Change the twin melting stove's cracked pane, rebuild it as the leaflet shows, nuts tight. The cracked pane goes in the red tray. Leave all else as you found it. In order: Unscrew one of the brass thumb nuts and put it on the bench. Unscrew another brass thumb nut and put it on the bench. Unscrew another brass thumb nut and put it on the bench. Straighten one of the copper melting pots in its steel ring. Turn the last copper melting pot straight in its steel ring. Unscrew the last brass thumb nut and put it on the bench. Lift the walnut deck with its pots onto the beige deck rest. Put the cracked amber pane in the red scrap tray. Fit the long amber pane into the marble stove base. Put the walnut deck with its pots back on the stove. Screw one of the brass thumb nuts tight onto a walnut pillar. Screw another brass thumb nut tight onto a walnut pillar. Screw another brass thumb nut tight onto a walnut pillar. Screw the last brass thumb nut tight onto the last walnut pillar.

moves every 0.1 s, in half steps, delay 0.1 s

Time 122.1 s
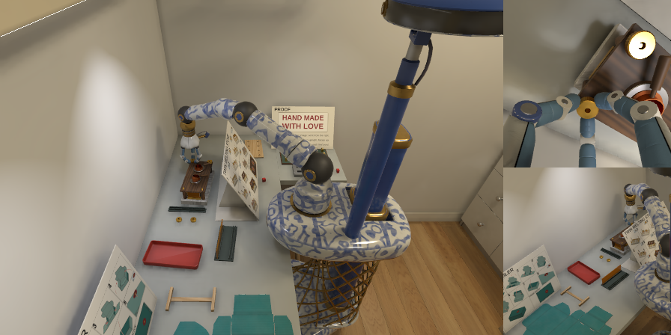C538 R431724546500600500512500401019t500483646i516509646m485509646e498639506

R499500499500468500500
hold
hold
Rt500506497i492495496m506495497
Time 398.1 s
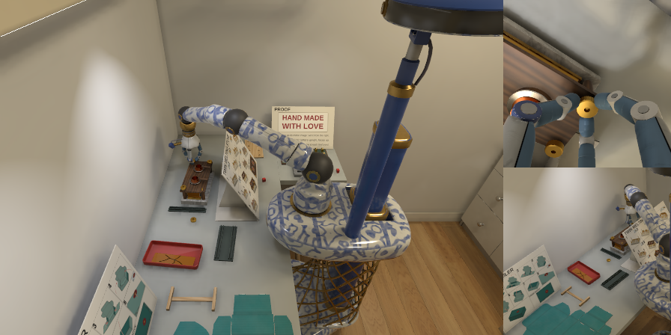C538 R431724546500600500509500600020t500482646i516509646m484509646e489640493

R499500501500594500500
R500498503500572500500i488497495m509492495
R501498501501546501500m507489495
R501498501501520501500
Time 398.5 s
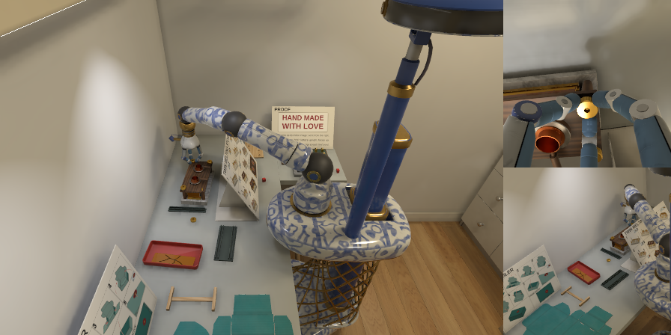C538 R431725546500600500566500575019t500483646i517506646m486512646e488642492

Ri488500496m506487495
hold
Ri488501496m506487495
R500498500501510499500t500514493i482498492m512484491
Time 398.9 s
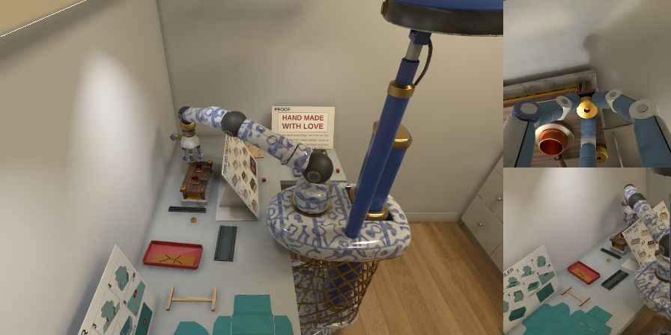C538 R431724546500600500570500572019t500482646i516506646m485510646e488642491

R500498500500528500500t500518491i478495489m516482488
R500500500500548500500i478495488m517482487
R501498501500568500500
R501498501500580500500
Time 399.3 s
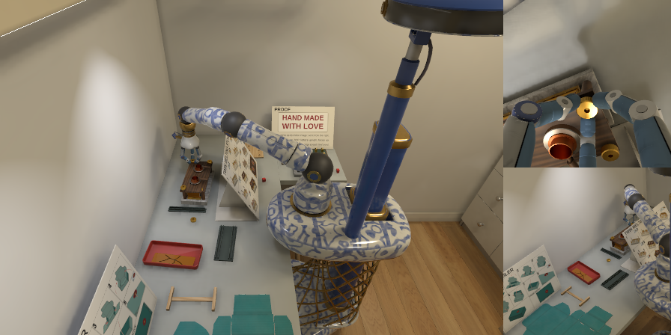C538 R431724546500600500586500550018t500483646i516506646m485510646e488642491

R501498501500584500500e491512490
R500498500500576500500i477498489m515479487
R500498497501558499500i478502490m514476487
R501498499501536499500i477504490m513473486
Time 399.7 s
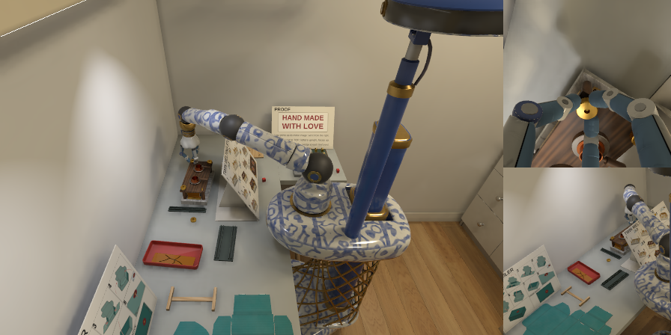C538 R431724546500600500600500495018t500484646i516502645m486512646e486644489

R503498500500516500500i475506489m514476486
hold
Rt501517491i474507489m514475486
Ri477501489
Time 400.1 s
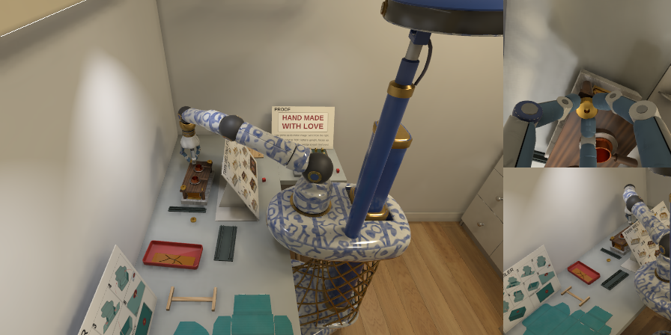C538 R431724546500600500599500484018t500483646i514508646m485510646e486644489

Rt500509496i490498496m510489494
Rt500499500i501499500m501500500
Ri502499500m500501500
Rt500499500i501501500m499500500
Rt500499500i501502500m498500500
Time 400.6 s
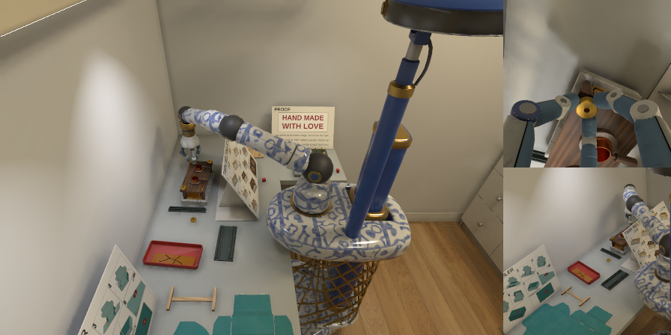C538 R431724546500600500599500484022t500481647i517507646m484512647e486644489

Rt500498500i501502500m497500500
Rt500492500i506505500m493502500
Rt500493500i506505500m494502500
Rt500495500m496501500
hold
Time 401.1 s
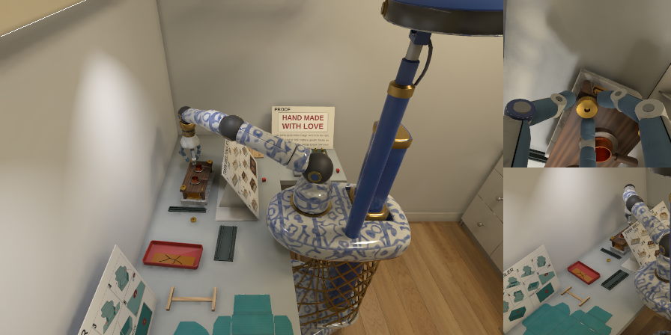C538 R431724546500600500599500484033t500475647i521511646m479513647e486644489

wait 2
Rt500499500m499500500
hold
R500500500500488500500
R500498500500468500500
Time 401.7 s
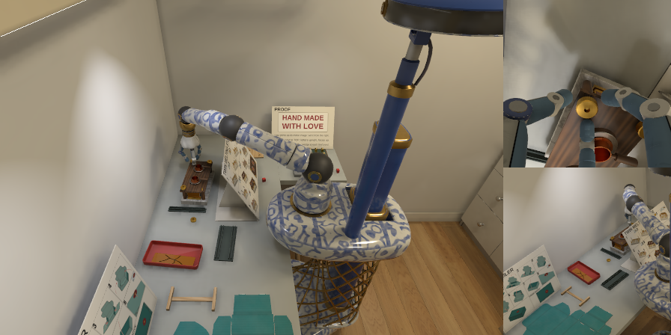C538 R431724546500600500599500485038t500473647i524513646m477513647e486644489

R500496500500444500500
R500498500500420500500
R501498501500404500500
R500498500500400500500
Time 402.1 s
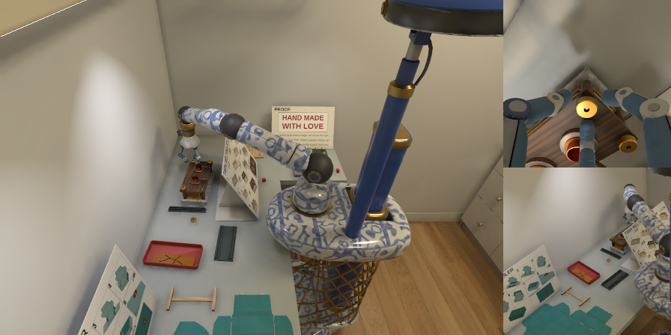C538 R431724546500600500594500534038t500472647i524513646m476513647e487643490

R500500500500400500500
R500500500500400500500
R500500500499400501500
R501498499497400500500
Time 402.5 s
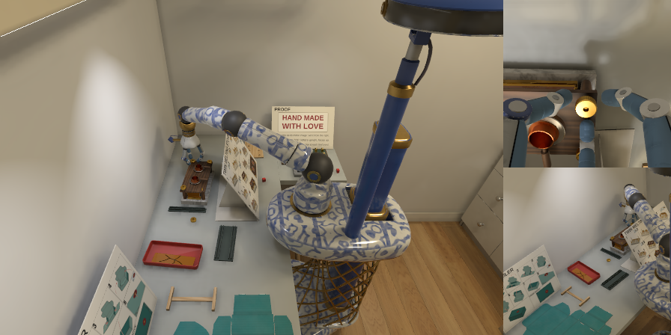C538 R431724546500600501544499590038t500472647i524513646m476513647e488641491

R500500500499412499500
R500502500500432500500
R500502500500458500500t500506500i496498501m506497500
R500500500500482500500t500512500i491495501m511494500
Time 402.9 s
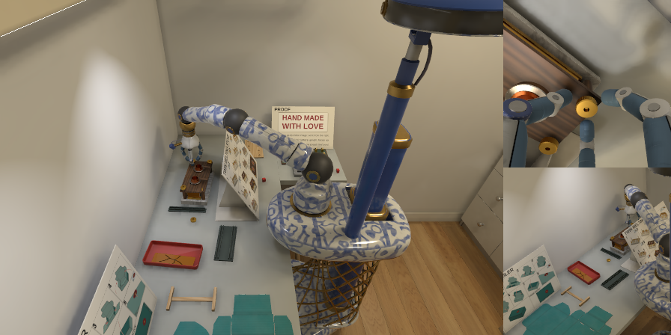C538 R431724546500600500486500599038t500473647i523513646m476513647e490640494

Rt500513499i490494500
Rt500503499i496498498m504497498
Rt500505497i494497496m507496496
Rt500508495i491495494m511493493
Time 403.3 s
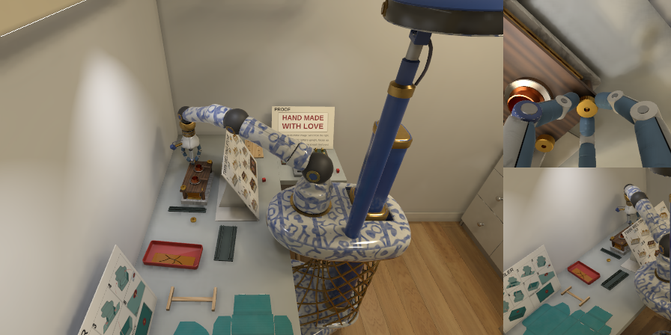C538 R431724546500600500481500598022t500481647i517509647m484510647e490640494

R500498500500512500500
R500498500500532500500
R500498500500556500500
R500498500501580501500i492497497m509493495
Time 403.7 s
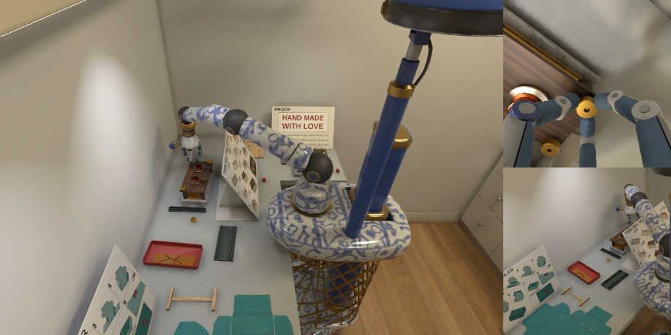C538 R431725546500600500498500600020t500482646i516508645m486510646e489641494

R500498500501594501500i491498497m507491496
R500498500500598500500t500507497i491502497m504490496
R500498500500588500500t500505498i493505499m501488497
R500498500500568500500m501487497
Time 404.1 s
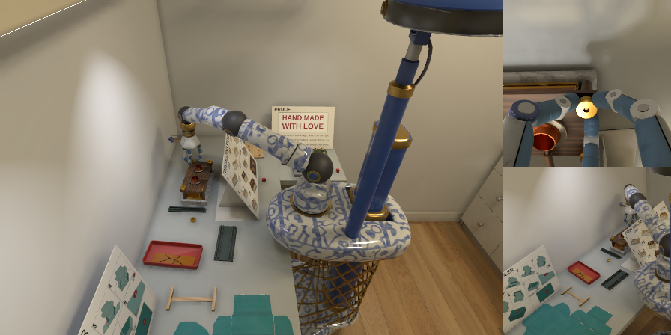C538 R431724546500600500563500578020t500481646i516506645m488513646e488641492

R500500500500544500500t500506498
Ri496499499
R499500499500504500500t500508497i496497498m504488496
Ri494496497m507490495
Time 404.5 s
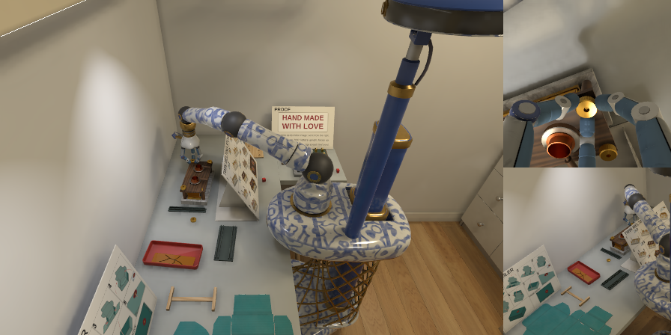C538 R431724546500600500581500558020t500482646i515510646m485509646e488642491

Rt500508496i493495496
R499500501500512500500t500512494i487492493m514488491
R499500501500532500500t500516492i483489490m518486488e493510493
R500500500500558500500m519485487
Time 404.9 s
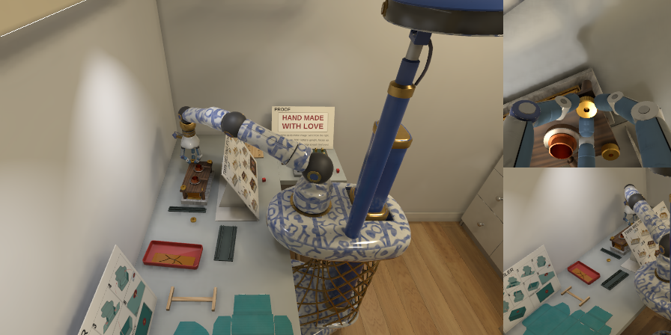C538 R431724546500600500585500552019t500482646i515509645m485508646e488642491

R500498500501584499500i482491490m518484487
R499498501501586499500t500516492m516482488
R499500501500570500500t500514493i483498492m511481490
R500498500500546500500t500515492i481498491m512477488
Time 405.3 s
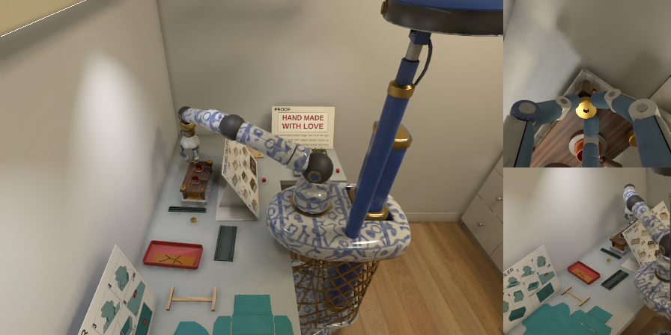C538 R431724546500600500600500498018t500482646i516504645m488513646e486644489

R500498500500520500500t500516492i480499491m512475487
Ri478500490m514478487
hold
hold
Rt500508497i490498496m509491495
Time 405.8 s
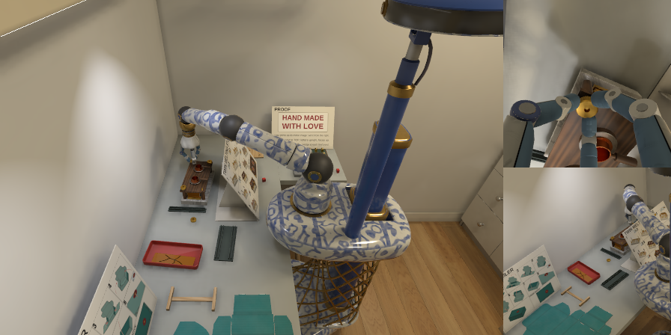C538 R431724546500600500599500485019t500482646i517504645m487511646e486644489

Rt500499500i500499500m501500500
Ri501500500m499500500
Rt500499500i501501500m498500500
Rt500498500i501502500m498500500
Rt500498500i502502500m498500500
Rt500494500i504505501m493501500
Ri504506501m493501500
R500500500i503506501
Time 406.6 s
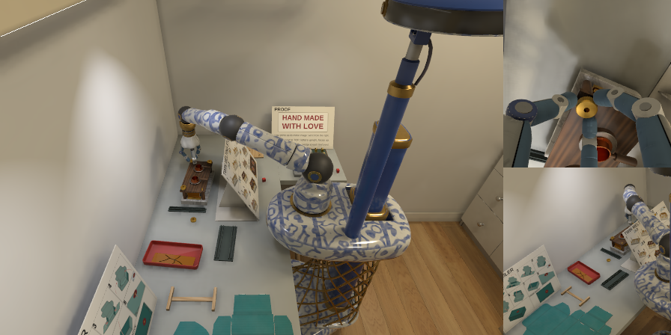C538 R431724546500600500599500484027t500478646i520506646m483513647e486644489

Ri502504500m497500500
hold
Ri500502500
Ri500501500
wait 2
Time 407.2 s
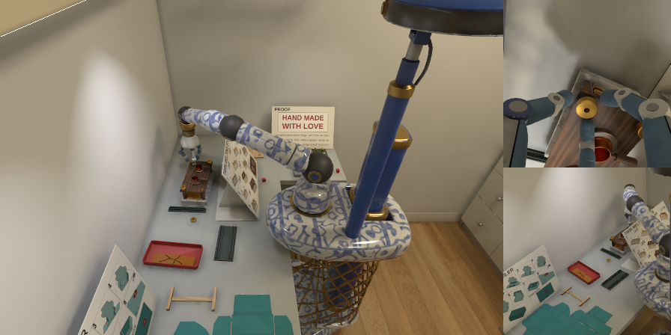C538 R431724546500600500599500484036t500474646i523513646m477513647e486644489

R500480500500496500500
R500460497500488500500
R503448482500460500500
R505448461500430500500
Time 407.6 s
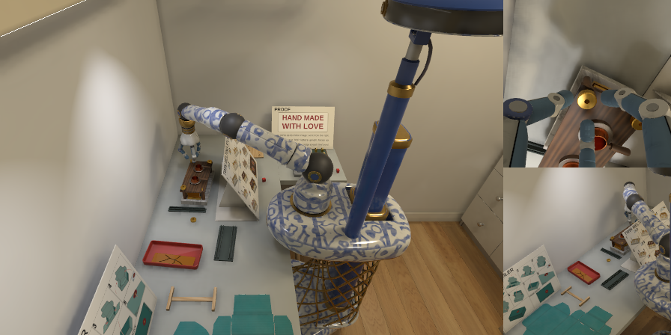C538 R431719546500600500600500493036t500474646i523513646m477513647e487642489

R510466430500414500500
R513486406500408500500
R515496393499406499500
R516500392500406497500
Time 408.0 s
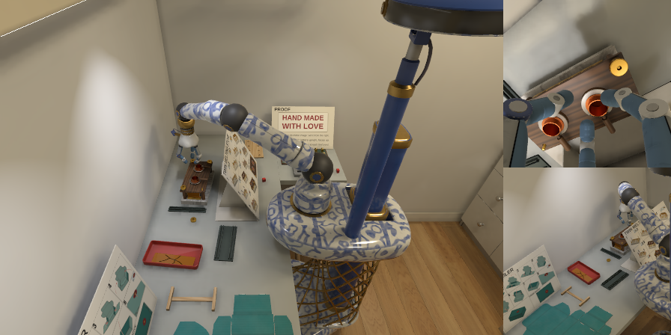C538 R433713529499600500583500555036t500474646i523513646m477513647e489627477

R516500392500406497500
R515500390499406499500
R514500392499406499500
R515498393499406499500
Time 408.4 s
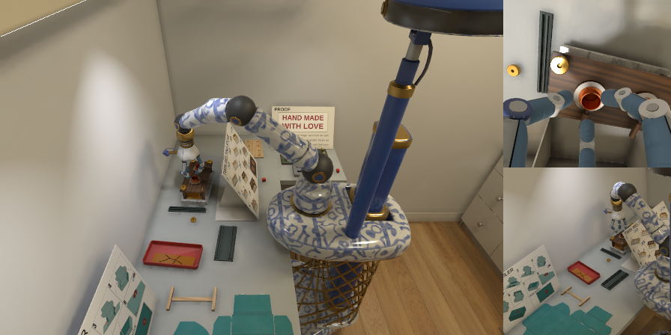C538 R437713505500600501526499597036t500474646i523513646m477513647e495614464

R515498393499408499500
R515500393499408499500
R515506396499406499500
R513516406499406499500
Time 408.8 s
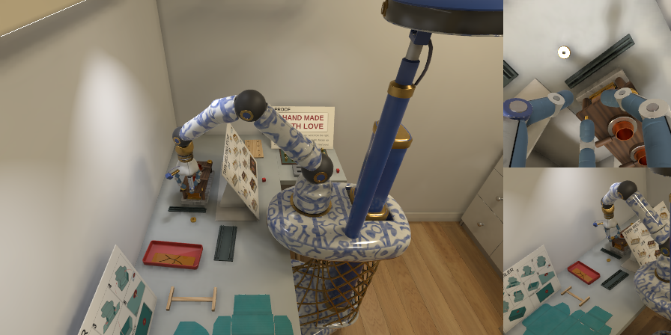C538 R440713481500600501456499590036t500474646i523513646m477513647e502605457

R510544435499406499500
R505570463499408499500
R502576485499420499500
R502568496497436500500
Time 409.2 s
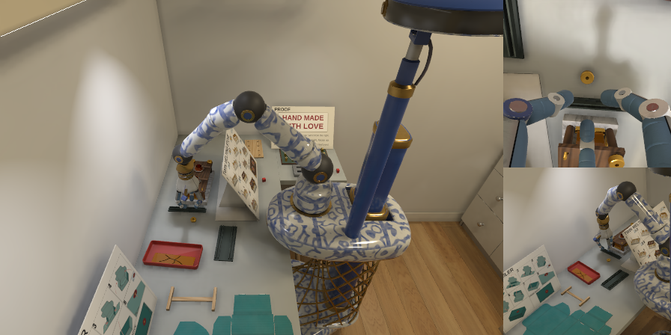C538 R441725469500600501408500539036t500474646i523513646m477513647e501606456

R500550500499456501500
R501530501500474500500
R503514500500488500500
hold
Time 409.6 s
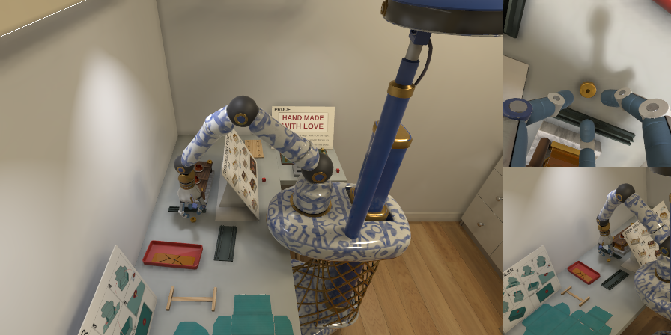C538 R442734469501600501401501510036t500474646i523513646m477513647e496612459

hold
hold
R499514501
R499528501
R499534501
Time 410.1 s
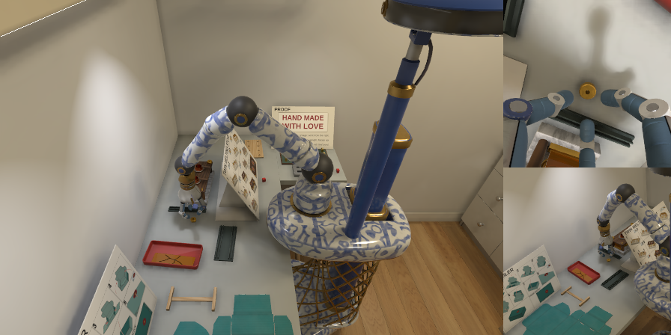C538 R442736469500600500400500510036t500474646i523513646m477513647e495613460

R500532500
R500528500
R500522500
R500518500
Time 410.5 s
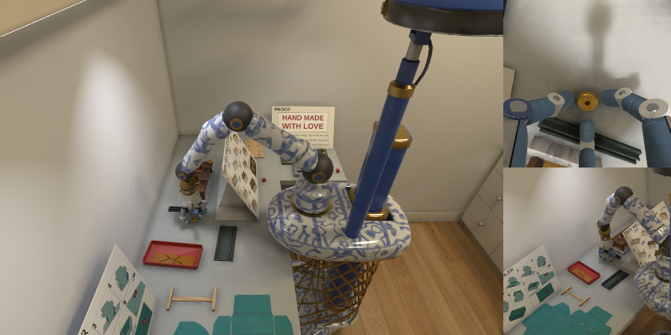C538 R441743469500600500400500510036t500474646i523513646m477513647e492617460

R501514501
R501508501
hold
hold
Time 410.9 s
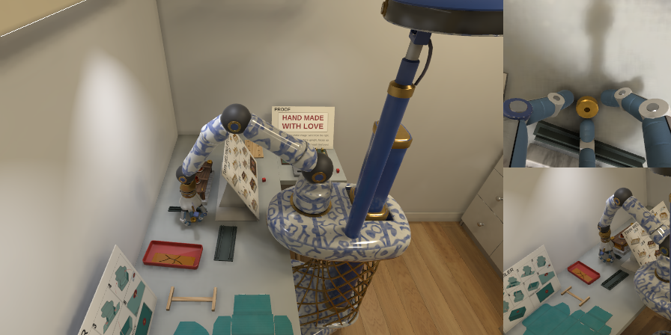C538 R441746469500600500400500510036t500474646i523513646m477513646e491619460

R500500500
R500498500t500502500i498499500m502499500
R500496500t500507500i493496500m507496500
Rt500511500i490495500m510494500
Rt500504500i497499500m503498500
Rt500504499i495497498m505497498
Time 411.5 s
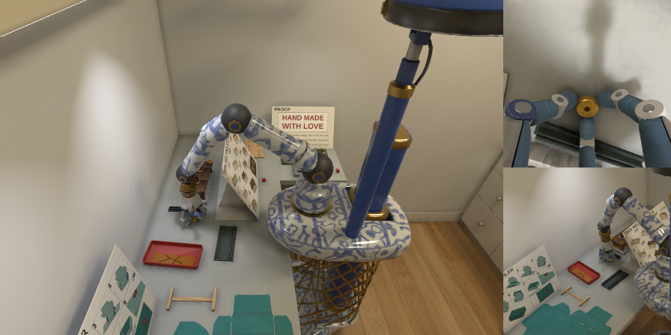C538 R441745469500600500400500510025t500480646i518510646m482510647e491619460

Rt500506497i492495495m508495495
hold
Rt500507497i491495496m509495496
hold
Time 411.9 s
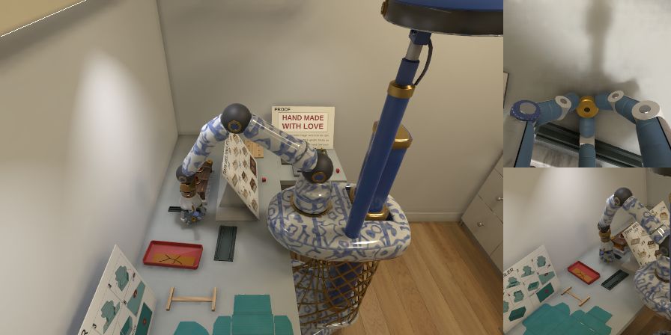C538 R441745469500600500400500510020t500482646i516509645m485509646e491619460

Rt500507497
Ri491495496
R500496500500498500500t500508497m509495496
R500482500500496500500i490494496
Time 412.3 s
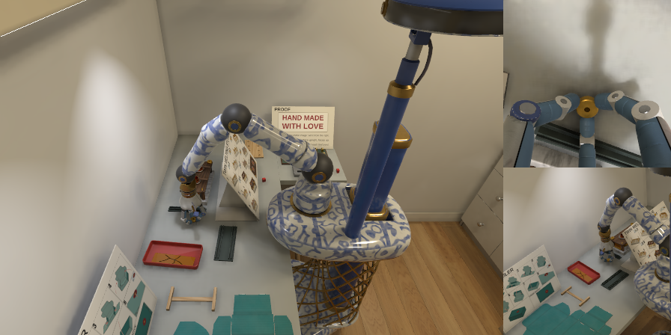C538 R441745469500600500400500510020t500482646i516509646m485509646e491619460

R500466500500488500500
R500450500500458500500
R500438500500428500500
R500432500499414499500
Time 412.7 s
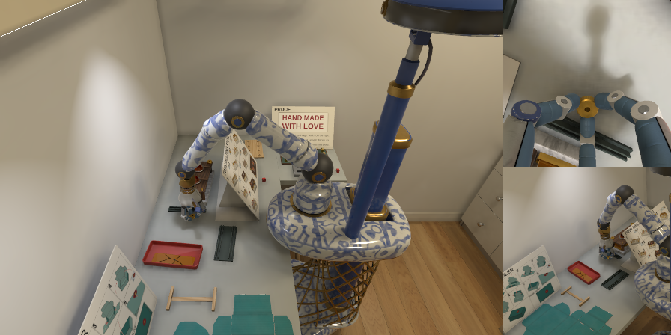C538 R441738469500600501400500494020t500482646i516509646m485509646e494614461

R501428501499408499500e534464523
R502432506500406500500
R504440510500404500500
R506454524499404499500
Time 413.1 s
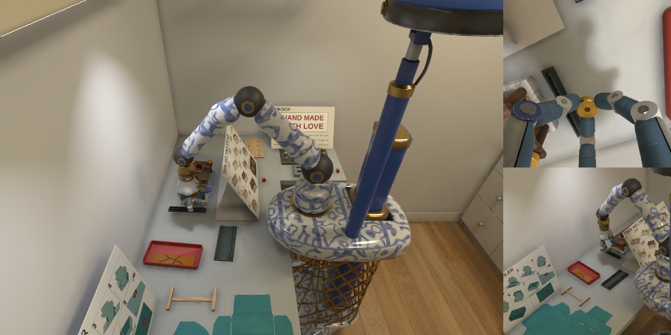C538 R442723469499600500427500432019t500482646i516509646m485509646e502606467

R509468540499406499500
R514482555500406500500
R519494563500406500500
R519500566500406500500
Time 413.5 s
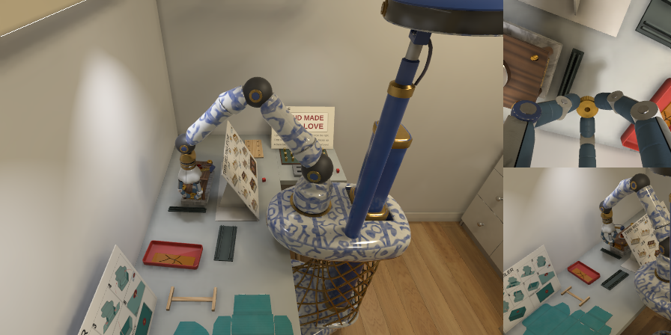C538 R444716478500600500491500400019t500482646i516509646m485509646e508603477

R519500566500410500500
R516500558500424500500
R513500545500440500500
R508500530500458500500
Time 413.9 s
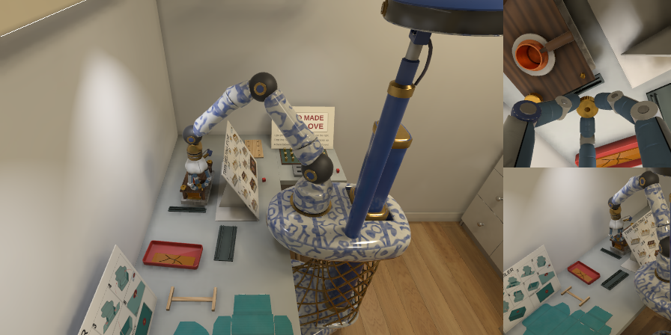C538 R448716492500600500554500416019t500482646i516509646m485509646e513604488

R505500517500474500500
R502500509i490494495m508494496
hold
R499500499500500500500
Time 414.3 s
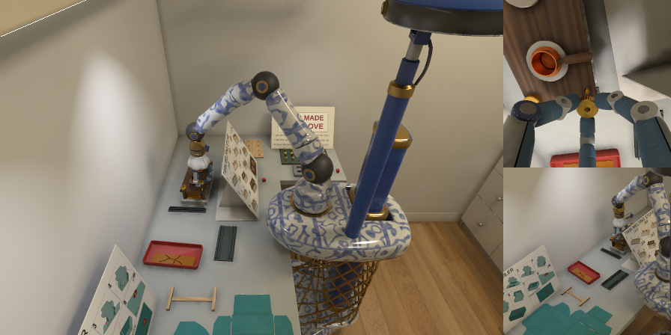C538 R449716496500600500571500430019t500482646i516509646m485509646e514604492

hold
R500500500
R500512500
R500524497
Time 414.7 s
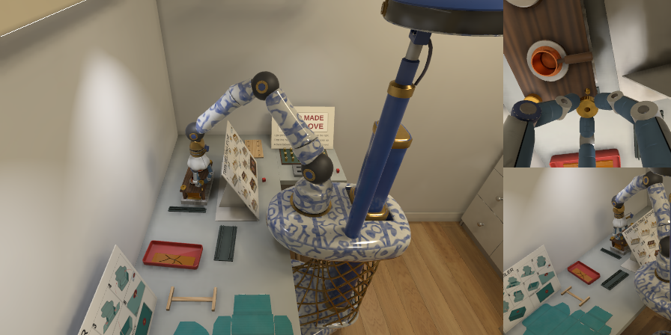C538 R449716496500600500572500430019t500482646i516509646m485509646e514605492

R500526497
R500520500
R500516500
R500512500
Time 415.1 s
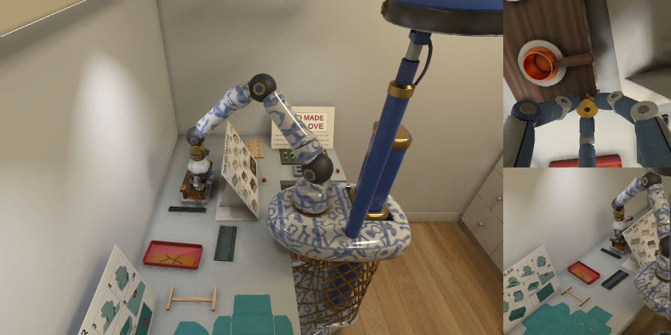C538 R449721496500600500571500430019t500482646i516509646m485509646e512607493

R500508500
R499506501
R499506499
R499506496
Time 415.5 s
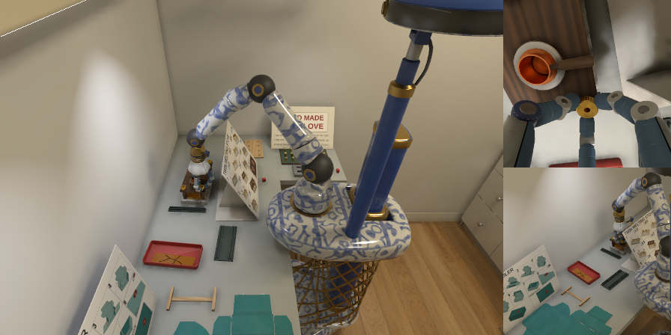C538 R449723496500600500571500430019t500482646i515509646m485509646e511608493

R500506497
R501502499
hold
R500500500
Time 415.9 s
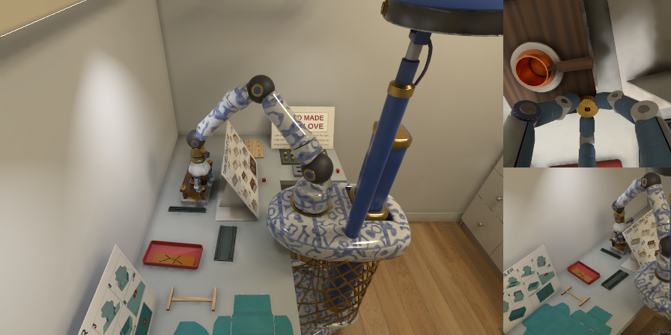C538 R449724496500600500571500430019t500482646i516509646m485508646e511608493

R500502500
R499502499
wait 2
Rt500508496i489495494m507496497
R499502501500504500500
R499502501500522500500
R500502500500546500500
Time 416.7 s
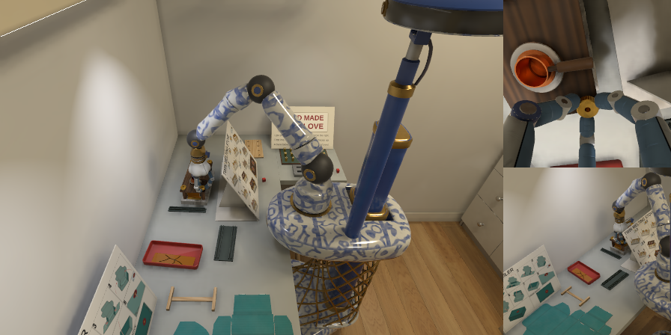C538 R449724496500600500571500429019t500483646i516509646m485509646e511608493

R500502500500576500500
R500502500500598500500
R500502500500608500500
R500502500500610500500
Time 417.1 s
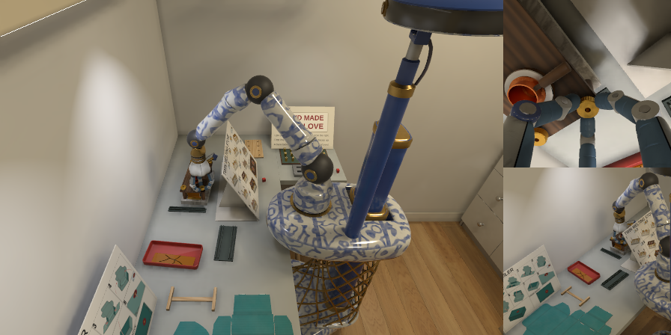C538 R449724496500600500525500403019t500483646i516509646m485509646e509607489

R500502500501610499500
R500500500500610497500
R500500500500610500500
R500502500500610500500
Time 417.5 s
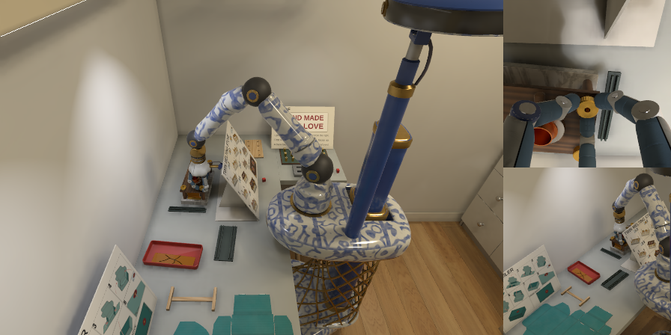C538 R449724496500600500445500417019t500483646i516509646m485509646e507606482

R499502499500608500500
R499502499500608500500
R500502500500608500500
R500502500500608500500
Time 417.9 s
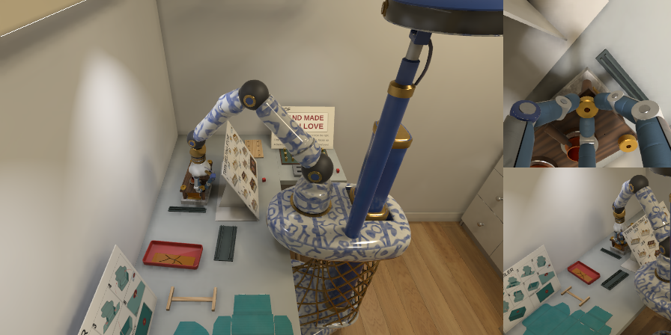C538 R449724496500600500401500485019t500482646i516508645m485509646e504605475

R500502500500608500500
R500502500500608500500
R499502501500610500500i489496495m508494496
R499502501500610500500
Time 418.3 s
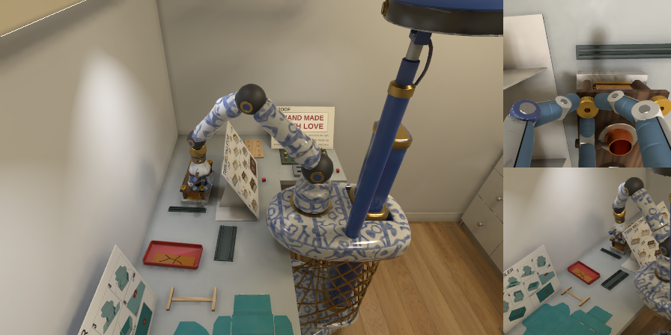C538 R449724496500600500422500563019t500482646i516509645m485509646e502606468

R500502500500608500500
R500502500501608499500
R499500501501608499500
R499502501500608500500
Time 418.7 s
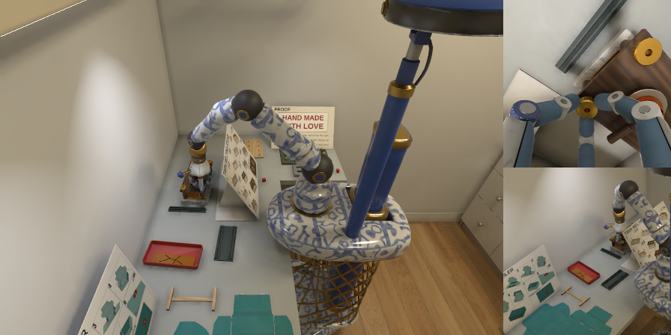C538 R449724496500600500495500600019t500482646i515509645m484508646e499608460

R500502500500608500500
R501500501500608500500i491495496m509496496
R501502501501608499500e487520461
R500502500501604499500
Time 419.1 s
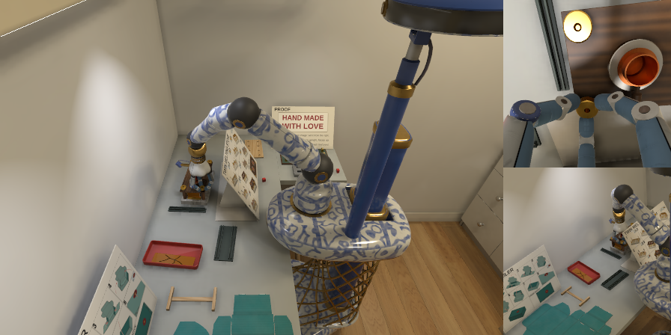C538 R449724496500600500570500571019t500482646i515509645m484508646e497611454

R500502500503584500500
R500502503501562501500
R501500501500534500500
hold
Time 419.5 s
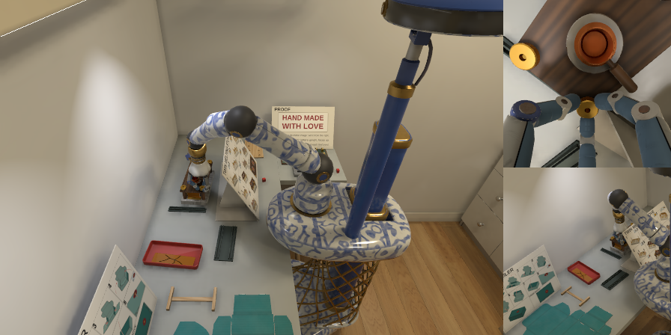C538 R449724496500600500599500514019t500483645i516509646m485509646e495614447

hold
Rt500506498i492496497m507496497
Rt500502499i497499499m502499499
Rt500499500i501500500m499500500
Rt500499500i501501500m499501500
Rt500498500i502501500m499501500
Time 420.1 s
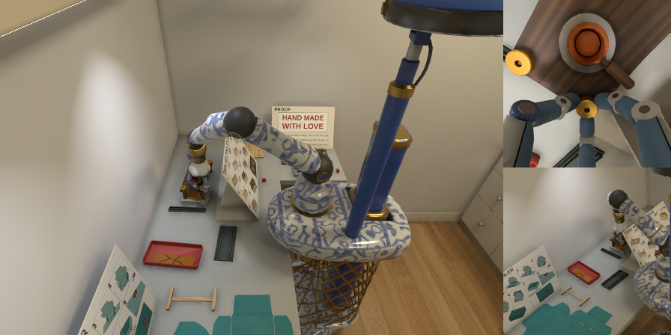C538 R449724496500600500599500510022t500481646i517509646m483510646e495615447

R500502500t500498500i502502500m498502500
Rt500497500i503502500m497502500
hold
Rt500498500i502501500m498501500
Rt500498500i502501500
